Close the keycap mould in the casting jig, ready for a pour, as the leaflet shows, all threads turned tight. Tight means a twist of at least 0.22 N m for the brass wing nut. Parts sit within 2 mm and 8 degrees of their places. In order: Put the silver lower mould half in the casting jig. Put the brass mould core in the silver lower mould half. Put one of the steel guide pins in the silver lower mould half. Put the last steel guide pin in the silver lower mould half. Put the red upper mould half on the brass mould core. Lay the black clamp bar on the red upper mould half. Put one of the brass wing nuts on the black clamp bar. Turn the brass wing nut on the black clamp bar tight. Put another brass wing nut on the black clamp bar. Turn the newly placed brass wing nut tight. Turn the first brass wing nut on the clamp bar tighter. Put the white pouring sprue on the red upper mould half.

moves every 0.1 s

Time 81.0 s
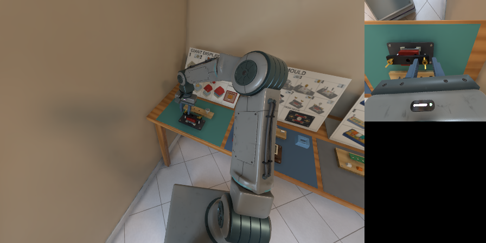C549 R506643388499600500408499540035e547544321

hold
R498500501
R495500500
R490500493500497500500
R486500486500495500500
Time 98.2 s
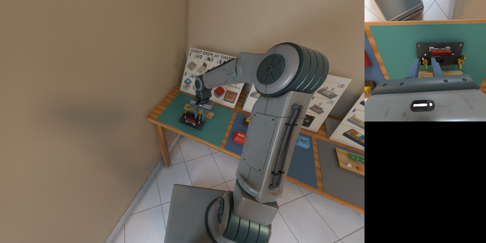C549 R527643377500600500409500541030e554536310

R501478501499506501500
R502470503497515502500
R504471504495524503509
R505477506494530504500
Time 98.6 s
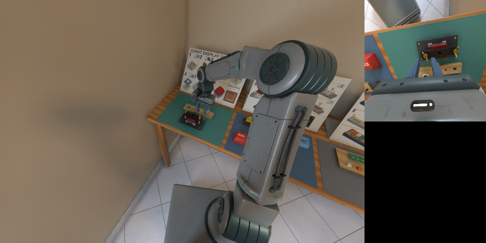C549 R528633378498600497418500558030e554534307

R505485506494532505500e506503503
R505492507494532506500
R505495508495531507500
R504497508496531507500
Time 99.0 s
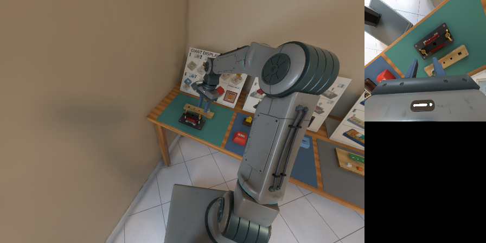C549 R530629381487599492451500587039e556535308

R504499508497531507500
R504501508498531507500
R505502508499532507500
R504503509500532508500
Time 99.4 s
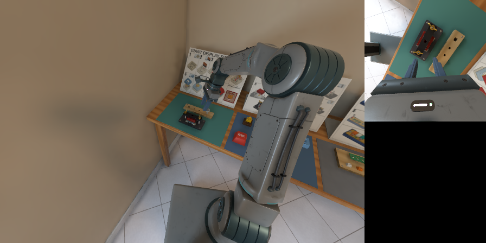C549 R531629384474597498493500600039e558534307

R505504510501531508500
R505506510501531508500
R506506511502531507500
R506507511503531507500
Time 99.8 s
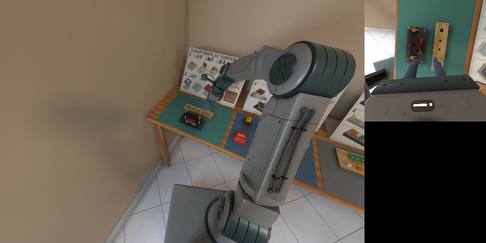C549 R533631389466593513536500593039e559533305

R507507511504531506500
R507508511505532506500e501495492
R507509511505532505500
R509511511506531505500
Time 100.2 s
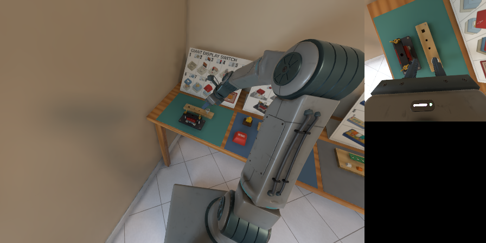C549 R536634393468589534573500568039e558531302

R508512511506531504500
R510513510507531503500
R509514509507529502500
R507516507505521501500
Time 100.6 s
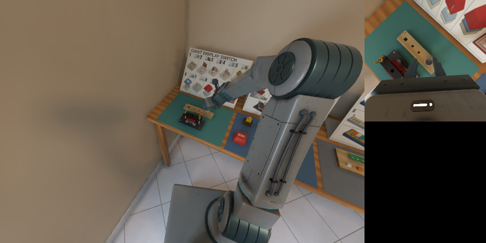C549 R540639397482583553595500532039e555531302

R504516505503513501500
R503512502
R501506500501502500500
hold
